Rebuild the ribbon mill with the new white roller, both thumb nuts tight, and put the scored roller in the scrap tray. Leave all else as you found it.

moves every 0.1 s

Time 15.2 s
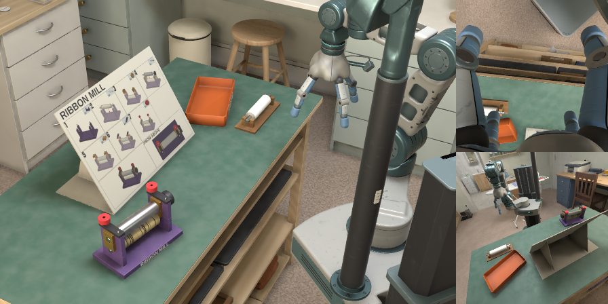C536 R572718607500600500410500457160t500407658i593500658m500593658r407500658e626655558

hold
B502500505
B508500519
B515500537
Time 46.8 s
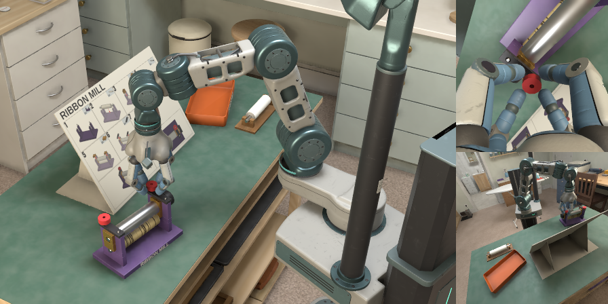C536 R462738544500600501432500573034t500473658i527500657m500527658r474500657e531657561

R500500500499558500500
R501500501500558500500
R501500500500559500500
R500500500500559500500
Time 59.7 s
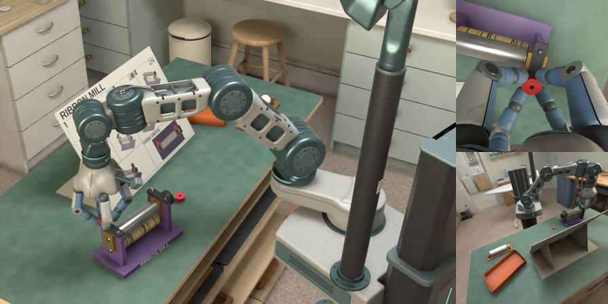C536 R438739514500600500410500456021t500480656i520500657m500519656r480500656e506671541

R501498501500444500500
R501498501500444500500
R501498501500444500500
R501498501501445500500
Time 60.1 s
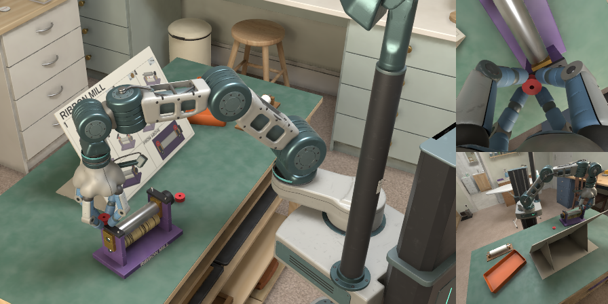C536 R438739514500600500472500404020t500480656i520500657m500519656r480500656e505673542

R501498501500445500500
R501498501500444500500
R500498501500444500500
R500498501500444500500
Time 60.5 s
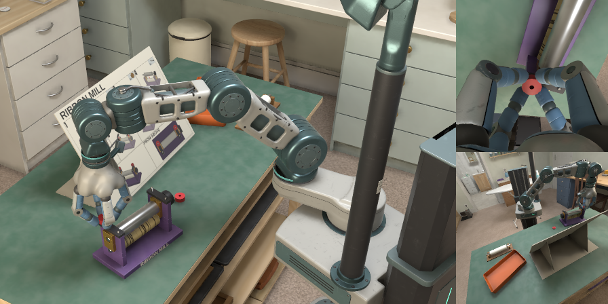C536 R438739514500600500551500414020t500480656i520500656m500519656r480500656e505674542

R500498501500444500500
R500498501500444501500
R500498501500444501500
R500498501500448500500
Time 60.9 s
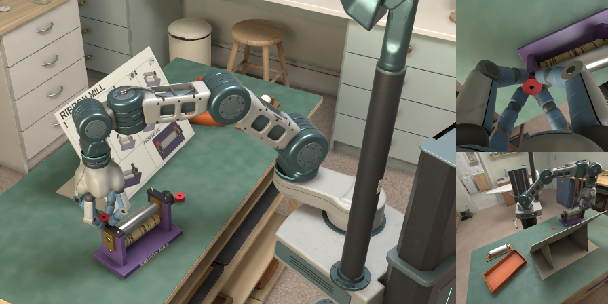C536 R439739514500600500598500479020t500480656i520500656m500519656r480500656e505675543

R500498501500467500500
hold
Ri476499486r524499486
hold
Rt500510495i482499490m500483491r518499490
Rt500503498i494500497m500494497r506500497
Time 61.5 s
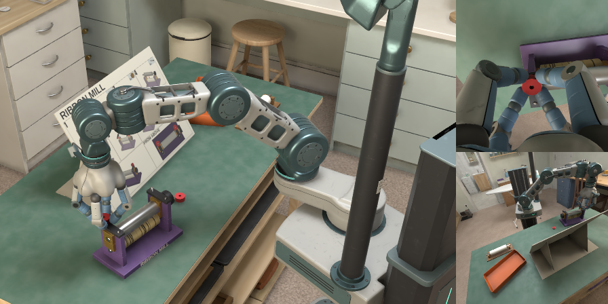C536 R439739514500600500600500498021t500480656i520500657m500520656r480500656e505676543

R500498501500504500500t500499500i501500500m500501500r499500500
R500499500500515500500t500497500i503500500m500503500r497500500
R500499500500528500500
R500499500500542500500
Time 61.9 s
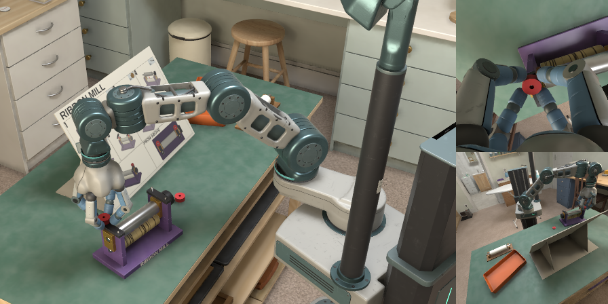C536 R438739514500600500595500470027t500477656i523500657m500523656r476500657e505675543

R500500500500553500500e500499499
R500500500500557500500
R501500500500558500500i502500500m500501500r499500500
R501500500500559500500e500499499
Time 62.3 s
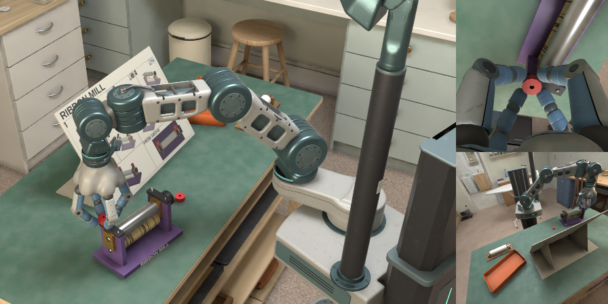C536 R439739514500600500541500409028t500476656i524500657m500524656r476500657e505674542

R500500500500559500500m500501500r499500500
R500500500500558500500t500499500i502500500m500502500r498500500
R500500500500558500500t500498502i502500501m500502501
R500500500500558500500t500497502m500502501r498500501
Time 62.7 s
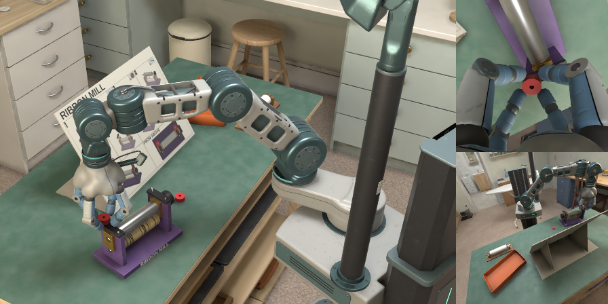C536 R438739514500600500457500410032t500475657i526500657m500525657r474500657e506673541

R500500501500559500500t500498501
R501500500500559500500
R500499500500559500500m500501500
R500499500499558500500
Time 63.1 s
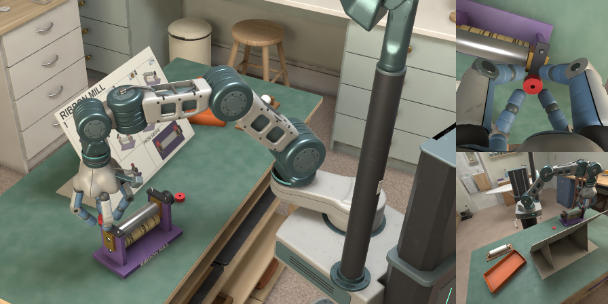C536 R439738514500600500403500474034t500473657i527500658m500526657r473500658e506672540

R500500500499558500500
R500500501500558500500
R500500500500559500500e500499500
R500500500500559500500
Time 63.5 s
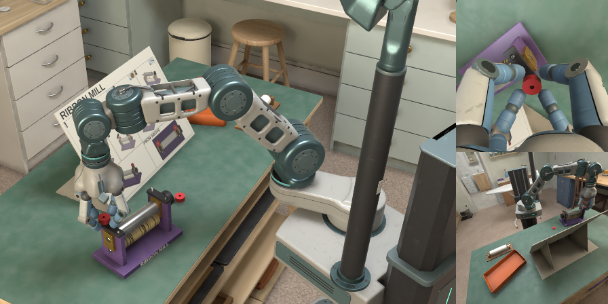C536 R438739514500600500418500557034t500473657i527500658m500527657r473500658e506671540

R501500501500558500500
R501500499500558500500
R500499499500558501500
R500500501500559501500
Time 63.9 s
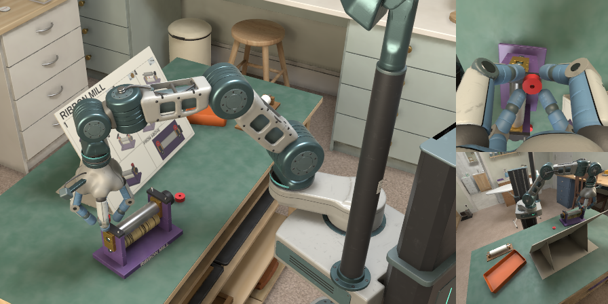C536 R439739514500600500489500599034t500473657i527500658m500527657r473500658e506669539

R500500500500559500500
R500500500500559500500
R500500500500554500500
R501499500500534500500
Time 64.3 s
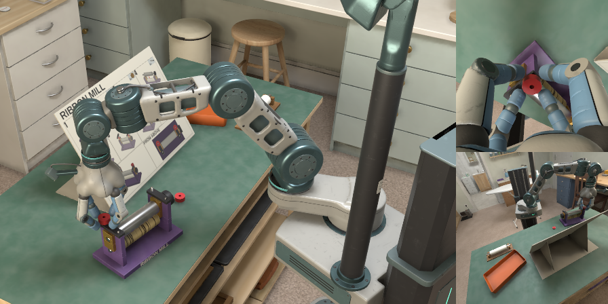C536 R439739514500600500564500577034t500473657i527500658m500527657r473500658e506668537

R500499500500513500500
hold
R500500500
Rt500505500i495500500m500495500r505500500
R500500500500499500500
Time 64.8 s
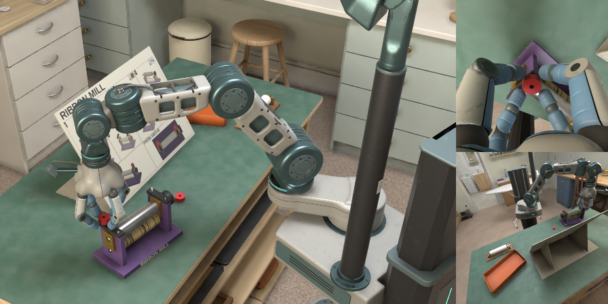C536 R439739514500600500568500573033t500474657i526500658m500526657r474500658e507668537

R500500500500498500500t500505500i495500500r505500500
Rt500505500i495500500m500495500r505500500
R500500501500497501500t500501500i495500500m500495500r505500500
R500500501500486500500t500501499i498500499m500499499r502500499
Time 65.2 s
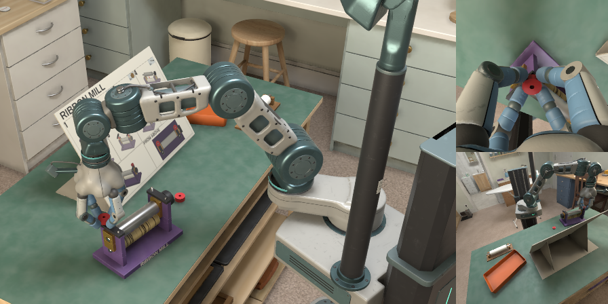C536 R438739514500600500566500576023t500479658i521500658m500521658r479500658e507668537

R501500500500474500500t500505497i492500496m500493496r508500496
R500500500500459500500t500511495i485500492m500487493r515500492
R500499501500448500500t500513494i481500490m500483491r519500490
R500499501500443500500m500484492r518500491
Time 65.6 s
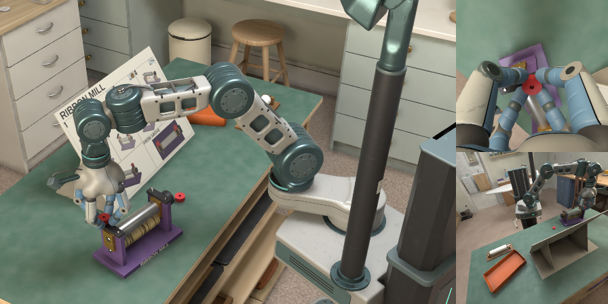C536 R438739514500600500516500599021t500480657i520500657m500520657r480500657e506668538

R501499501500442500500t500511495e499505506
R501499501500441500500
R500499501500441500500
R500499500500442499500
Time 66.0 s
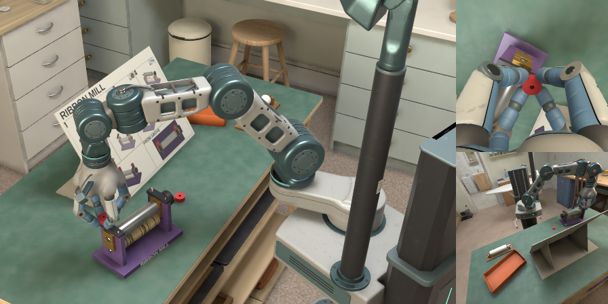C536 R438739514500600500435500576020t500480657i520500657m500520656r480500657e506670540

R500499500500442499500
R501499500500442500500
R501499501500442500500
R500499501500442500500
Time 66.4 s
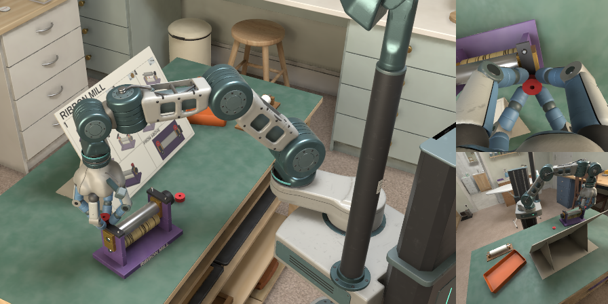C536 R438739514500600500400500501020t500480657i520500657m500520656r480500657e506671541

R500499501500442500500
R501499501500442500500
R501499500500442500500
R500499500500442500500
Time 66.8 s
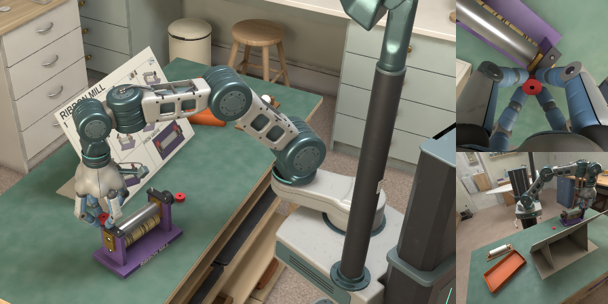C536 R438739514500600500434500425020t500480657i520500657m500520656r480500657e506672542

R500499500500441500500
R501499501501441500500
R501499501500442500500
R500499501500442500500
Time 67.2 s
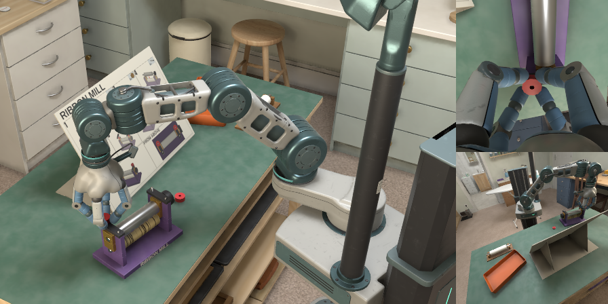C536 R438739514500600500514500401020t500480657i520500657m500520656r480500657e505674542

R500499501500442500500
R501499500500442500500
R501499500500442500500
R501499501500442500500
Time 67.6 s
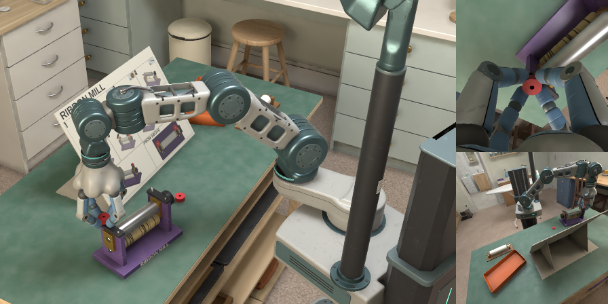C536 R438739514500600500584500446020t500480657i520500657m500520656r480500657e505675542

R501499501500445500500
R501499501500465500500
hold
hold
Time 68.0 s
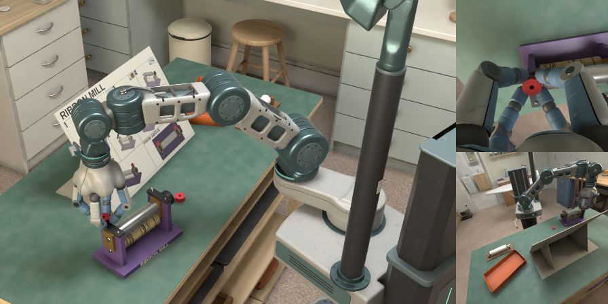C536 R438739514500600500600500495020t500480657i520500657m500520656r480500657e505676543

R500499501500500500500
hold
hold
R501499501500502501500t500508496i486499493m500488494r514499493
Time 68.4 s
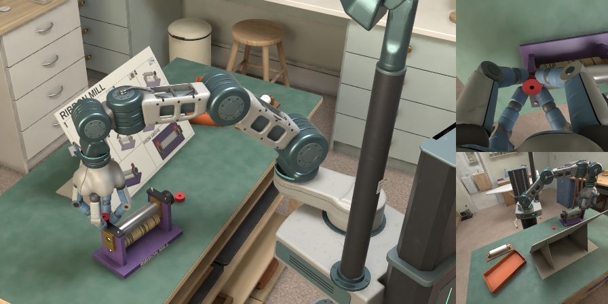C536 R438739514500600500600500496020t500480657i520500657m500520656r480500657e505676543

R501499501500504500500t500503499i495500498m500496498r505500498
R501499501500514500500t500499500i501500500m500501500r499500500
R500499500500528500500t500497500i503500500m500503500r497500500
R500499500500543500500t500495500i505500500m500505500r495500500
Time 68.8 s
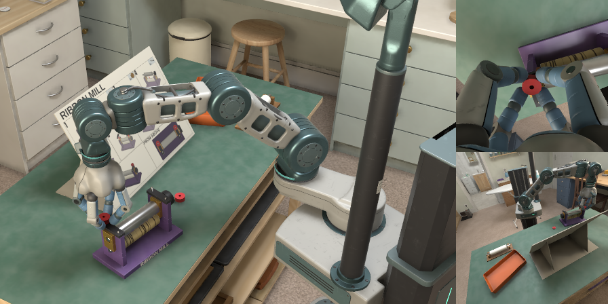C536 R439738514500600500597500475025t500478657i522500658m500522657r478500658e505675543

R500500500500553500500
R500500500500557500500
R501499500500558500500i502500500m500501500r498500500
R501500500500558500500t500499500i502500500
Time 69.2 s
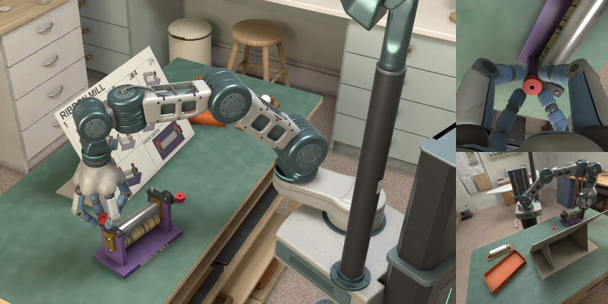C536 R439738515500600500548500412032t500474657i525500657m500526657r474500658e505674542

R500500500500559500500m500501501
R500500500500559500500
R500500500500558500500e500501500
R500500500500558500500
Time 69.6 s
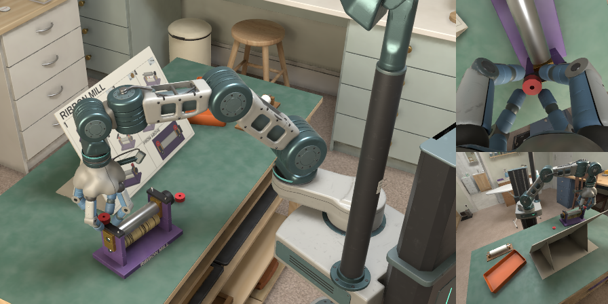C536 R439738514500600500464500407034t500474657i527500658m500527658r473500658e506673542

R500500500500559500500
R500500499499558500500
R500500500499558500500
R500499502500559500500
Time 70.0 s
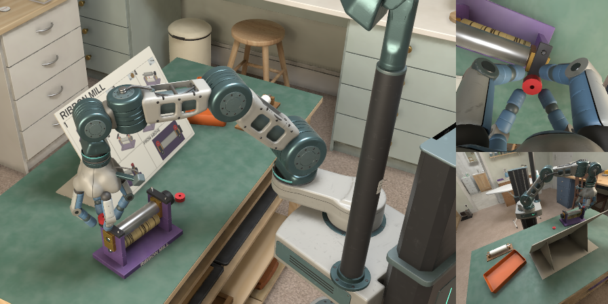C536 R438738514500600500406500466034t500474657i527500658m500527658r473500658e506672541

R500500500500559500500
R500500499500558500500
R500500501500558500500
R500499500500558500500
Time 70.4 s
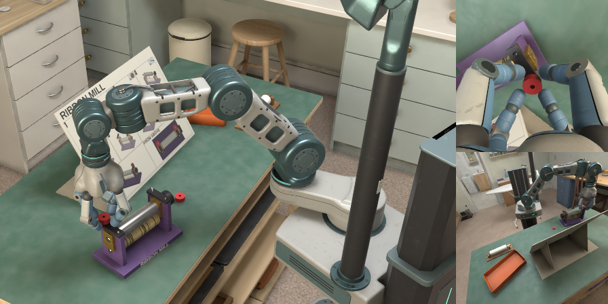C536 R438739514500600500413500550034t500474657i527500658m500527658r473500658e506671540

R501499500500559501500
R501500500500559501500
R500500500500558500500
R499500500500558500500e500500499
